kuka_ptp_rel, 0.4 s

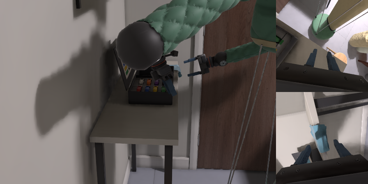R joints 10 53 -45 98 22 3 -67, 718 -297 0, 77 56 -30, -24 -17 -95, 76. L joints 18 71 -51 131 -101 80 -70, 386 306 106, -34 -24 -91, -83 54 16, 34. Torso joints 886. Base. Camera -382 1341 593, 63 -69 -35, -74 -67 -2

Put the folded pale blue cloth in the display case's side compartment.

R: PTP_REL {A1 -1.71, A2 -4.96, A3 2.87, A4 -6.06, A5 -1.65, A6 12.95, A7 -1.92}
L: PTP_REL {A1 0.02, A2 -0.04, A3 -0.01, A4 -0.05, A5 0.01, A6 0.03, A7 -0.02}
